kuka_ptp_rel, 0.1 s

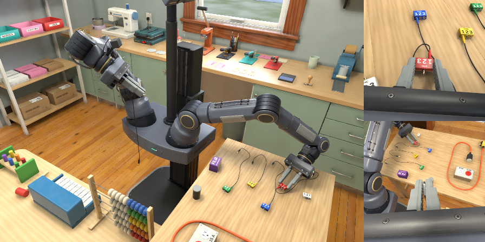R joints -39 45 9 38 29 94 113, 379 206 445, -39 68 -62, 87 50 0, 4. L joints 100 47 -25 65 61 104 29, 26 659 26, 79 -21 -57, -26 -97 0, 29. Torso joints 448. Camera 899 762 836, -67 -50 -56, -61 79 2

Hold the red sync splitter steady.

R: GRIP(0.0)
L: PTP_REL {A1 0.04, A2 -2.74, A3 -0.26, A4 2.45, A5 1.12, A6 -0.38, A7 1.93}
L: GRIP(0.0)
